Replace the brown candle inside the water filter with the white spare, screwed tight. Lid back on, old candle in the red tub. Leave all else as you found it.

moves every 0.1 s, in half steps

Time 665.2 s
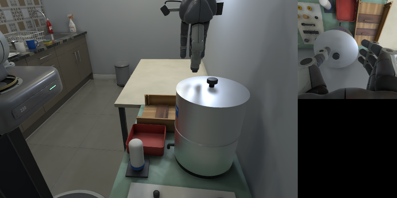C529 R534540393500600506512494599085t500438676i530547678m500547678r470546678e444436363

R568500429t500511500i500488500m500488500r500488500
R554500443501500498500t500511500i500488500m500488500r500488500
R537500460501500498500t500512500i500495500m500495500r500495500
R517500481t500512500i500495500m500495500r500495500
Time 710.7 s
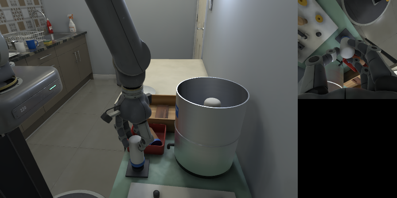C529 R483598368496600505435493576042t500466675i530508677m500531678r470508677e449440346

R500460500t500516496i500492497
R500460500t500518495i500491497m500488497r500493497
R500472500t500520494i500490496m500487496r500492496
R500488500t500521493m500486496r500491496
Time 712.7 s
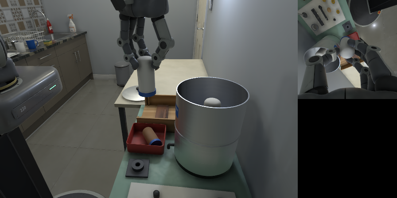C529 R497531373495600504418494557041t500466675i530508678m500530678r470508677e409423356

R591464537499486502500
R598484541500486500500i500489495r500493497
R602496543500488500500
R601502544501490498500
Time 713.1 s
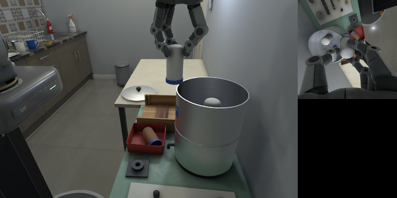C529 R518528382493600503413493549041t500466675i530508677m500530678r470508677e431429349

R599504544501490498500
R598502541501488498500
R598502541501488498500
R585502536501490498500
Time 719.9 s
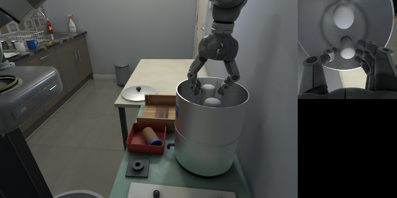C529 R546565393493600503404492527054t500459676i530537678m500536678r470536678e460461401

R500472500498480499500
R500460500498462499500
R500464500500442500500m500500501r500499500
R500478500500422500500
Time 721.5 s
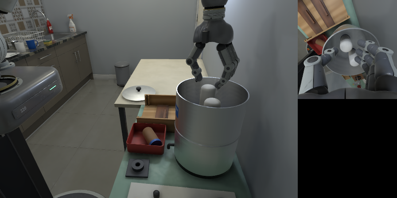C529 R546556394506600496587493451052t500461676i530537678m500536678r470536678e455446379

R500500500500400500500
R501500498500402500500
R501500498500400500500
R499500497502400501500
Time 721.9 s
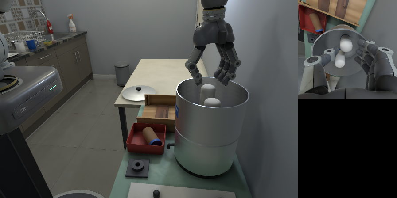C529 R546556394507600501597493525052t500461676i530537678m500536678r470536678e455445371

R501500498502402501500
R501500498500402500500
R500500500500400500500
R500500500499400502500
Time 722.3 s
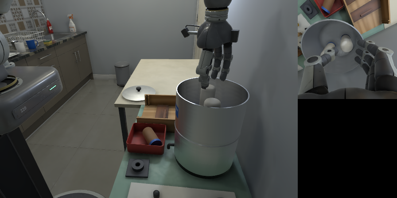C529 R546556394504600506553493585052t500461676i530537678m500536678r470536678e457446363

R503500499500402500500
R502500501500402500500
R500500500500400500500
R500500500500400500500
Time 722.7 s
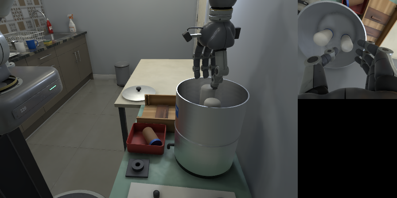C529 R546556394499600507480493598052t500461676i530537678m500536678r470536678e461449357

R502502501499402502500
R502500501500400500500
R501500503500400500500
R500502500500402500500
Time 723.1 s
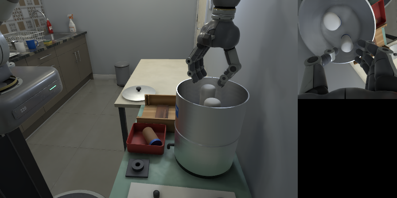C529 R547556394494600504418493557052t500461676i530537678m500536678r470536678e465454354

R500512500500416500500
R502522501500436500500
R502534501500452500500
R502536501500464500500t500505500i500495500m500494500r500495500
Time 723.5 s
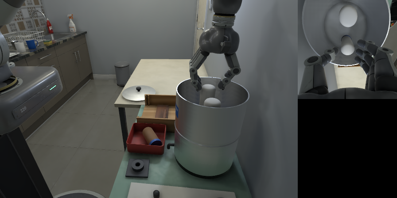C529 R547562394493600501401493513052t500461676i530537678m500536678r470536678e468458352

R502524501500482500500t500511500i500489500r500489500
Rm500494500r500494500
R503500499t500505500i500495500m500499499r500495500
Rt500504499m500496499
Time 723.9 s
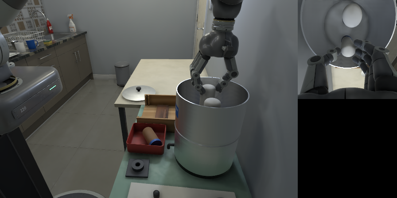C529 R547564394493600501401493509044t500468676i530527678m500535679r470528678e470459352

Rt500511496i500496498m500490497r500495498
Rt500518493i500492497m500486496r500492497
R501502498500504500500t500517494m500486497
R499500497500524500500t500517495i500495499m500484497r500494499
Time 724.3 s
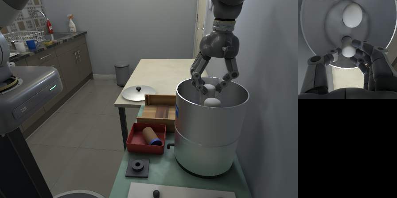C529 R548564394493600501401493512041t500472675i530520675m500536678r470521675e470460352

R497500497500548500500r500497500
R497500497500574500500t500515495m500483497
R496500499498592499500t500514496
R494500498498600499500t500512496i500501500m500484497r500501500
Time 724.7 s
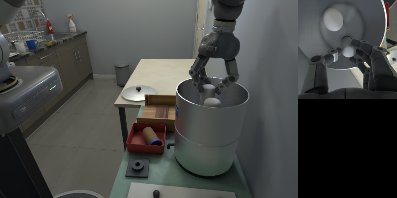C529 R547564393494600504424493565041t500472675i530519675m500536678r470518675e468457354

R494500500501600498500t500511497i500501501m500485498r500502501
R496500501501600498500t500510497i500502501m500486498
R496500501500602500500m500485497
R497500503498600499500t500510497m500486497r500501500
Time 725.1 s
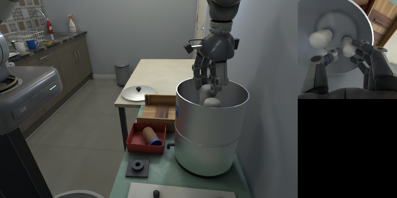C529 R547564393499600507491493599041t500471675i530521676m500535679r470520676e464453356

R497502503498600499500t500509497i500501500
R497500503500600500500r500501500
R499500504500598500500t500510497m500487498
R499502504500600500500t500511497
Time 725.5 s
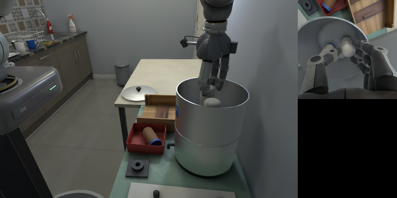C529 R546564393504600506562493578041t500470676i530521676m500534678r470521676e460449363

R499502504498600499500t500512497
R501502504498600499500i500499500
R502502505500598500500
R502502505500600500500
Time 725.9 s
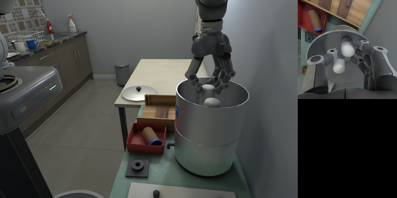C529 R545564394507600501599493513041t500470676i530521676m500534679r470521676e457447371

R502502505500600500500
R502502505498602499500
R505502504498604499500
R505502504500606500500
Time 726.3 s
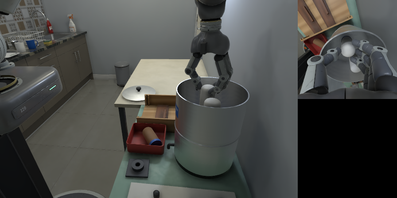C529 R545564394506600496579493439041t500470676i530520676m500534679r470521676e456448380

R506502502500608500500e507516534
R508502501500612500500
R508502501500614500500t500511497i500501500m500488497
R507502498500614500500
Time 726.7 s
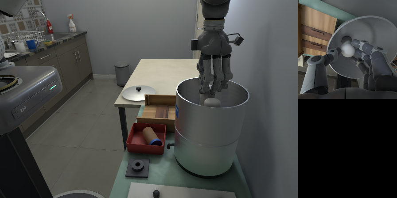C529 R546564395500600493506493400041t500470676i530521676m500535679r470521676e457452388

R507502498500614500500t500510497
R506502496500614500500m500488498
R506502496500616500500
R504502495500616500500
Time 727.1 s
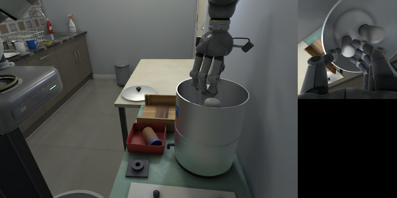C529 R547564395495600495427493432042t500470676i530521676m500535679r470521676e459457395

R504502495500614500500
R502502494500610500500
R500502494500604500500
R499502496500584500500
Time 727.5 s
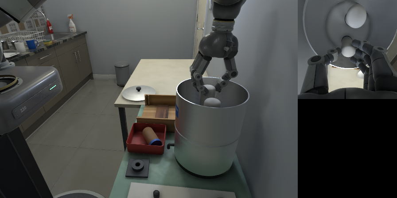C529 R547564394493600500400493507042t500470676i530521676m500535679r470521676e460461401

R499502496500560500500t500509498m500489498
R499500497500534500500t500503499m500496499
R499500497t500499500i500501500m500501500
Rt500498500i500502500m500502500r500502500
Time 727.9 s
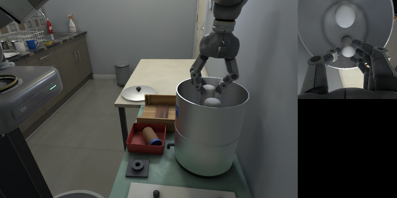C529 R547564394493600502404493528044t500469676i530522676m500536679r470521676e460462403

Rt500497500i500504500m500503500r500504500
Rt500496500i500505500m500504500r500505500
R500498500t500492500i500511501m500506500r500512501
Rt500494500i500510501m500502499r500511501
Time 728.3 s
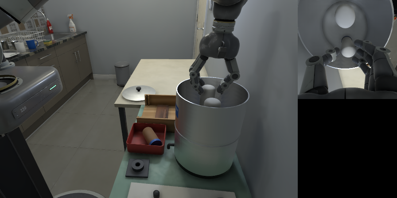C529 R547564393493600502404493527054t500464676i530530677m500541679r470530677e459462403

Ri500508501m500498499r500509501
R498490499500494500500m500495500
R496472499500478500500i500503501m500496500r500502501
R496464499500456500500
